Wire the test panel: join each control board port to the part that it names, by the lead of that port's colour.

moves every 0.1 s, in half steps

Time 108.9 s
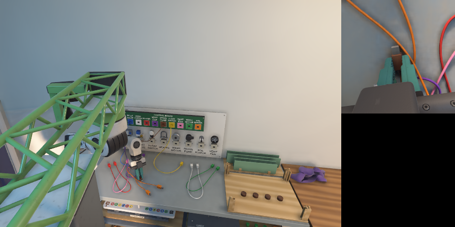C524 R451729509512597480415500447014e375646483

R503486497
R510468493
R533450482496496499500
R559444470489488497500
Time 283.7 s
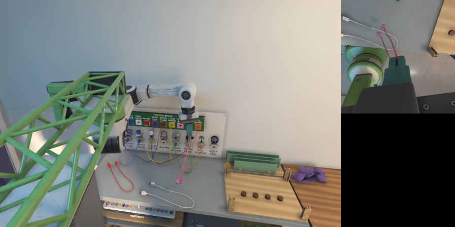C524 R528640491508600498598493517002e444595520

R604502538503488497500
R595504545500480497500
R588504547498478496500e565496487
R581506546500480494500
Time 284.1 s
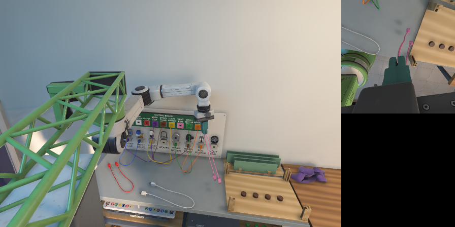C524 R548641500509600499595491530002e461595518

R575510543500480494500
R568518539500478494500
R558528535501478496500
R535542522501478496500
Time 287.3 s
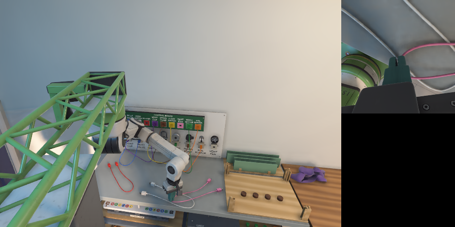C524 R500726463491599504586506550002e448642514

R487518490e490524490
R496508496e491518492
hold
hold
hold
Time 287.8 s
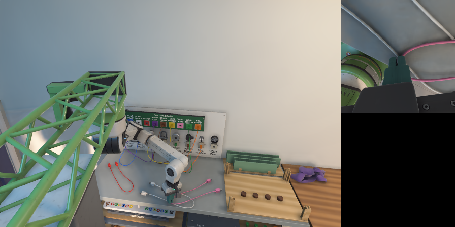C524 R499728462490599505586507550002e446645513

R500500500500500500522
hold
hold
hold
hold
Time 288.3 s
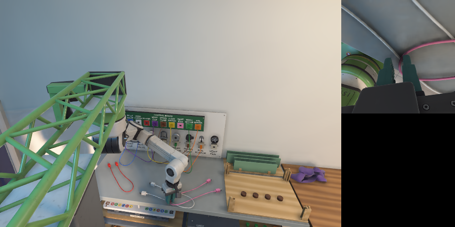C524 R499728462490599505586507550017e446645513

hold
hold
hold
R501482499500500500505
R504460501
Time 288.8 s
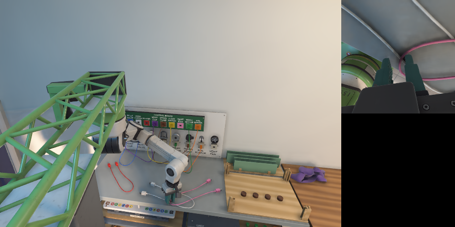C524 R499727462490599505586507550024e446644513

R519432509501506499500
R536414517501514499500e530444518
R557424527504530496500
R572448538505548494500
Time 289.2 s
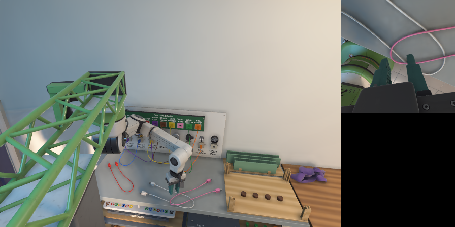C524 R504713465491599506590505544029e451634516

R578468543508558494500
R578476543510560493500e545448504
R580482543510560493500e542452502
R581486546511560494500e537462499
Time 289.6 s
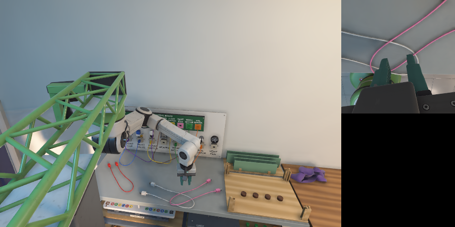C524 R522706475502599515600499498029e461624517

R581490549511560494500e534466496
R576494550511558494500e528470496
R571500553513558495500e523476497
R567504555513558495500e511482500
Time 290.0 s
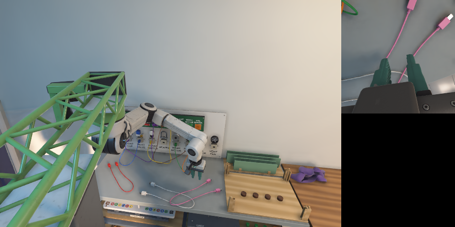C524 R539705485513597520590497456029e467618516

R564506558513558493500e507490498
R561508561513556493500e503492500
R558518561511548494500
R552528555507538496500
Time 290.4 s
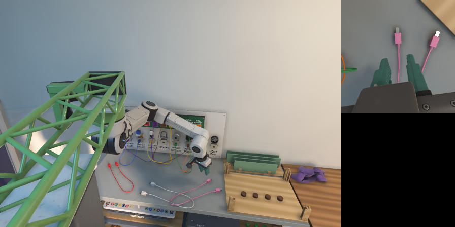C524 R552707498525595521566499425029e469617516

R536532537504522498500
R520528519
R509518505
hold
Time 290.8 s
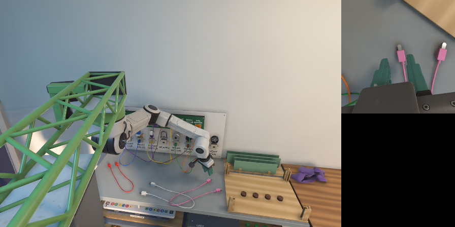C524 R558713503527594520558500419029e471621515

R499500499
hold
R499502499501500499500
R501510499507500490500
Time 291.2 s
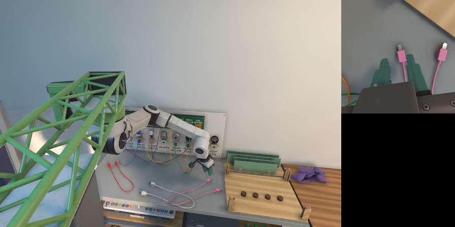C524 R557713503528594520558500419029e471621515

R503522497512498481500e494512500
R503536497520496473500
R504544498527494465500
R503546497527494462500
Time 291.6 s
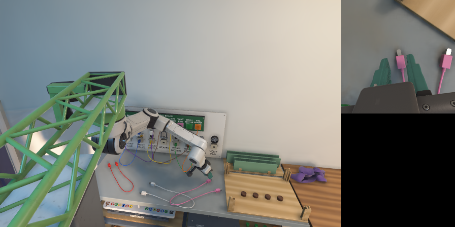C524 R558719503541586531560500420029e468628514

R504542496524496465500
R503532497516498477500
R501520499508498491471
R499510501
